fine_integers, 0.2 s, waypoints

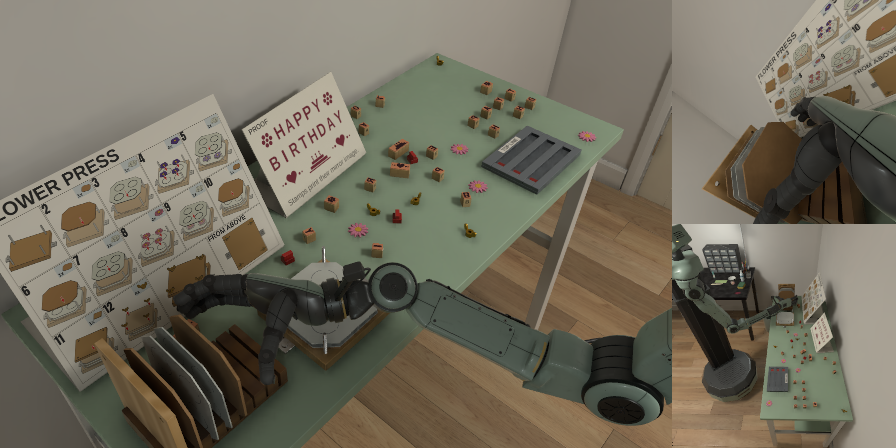R 140 710 113, -75 64 -15, 65 76 1, 115, tips 19 -37 132, 28 148 133, 6 149 134, -16 149 129. Base. Camera -359 512 823, 72 4 -69, 5 -100 -1
13996,71032,11264,-5975,-16478,-5246,11520,1937,-3666,13206,2772,14800,13293,569,14912,13364,-1608,14918,12903,0,0,0

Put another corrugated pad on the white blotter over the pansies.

11875,72885,11295,-5979,-16148,-5334,11520,1933,-3685,13282,2773,14802,13289,571,14914,13357,-1601,14879,12948,-3,0,3
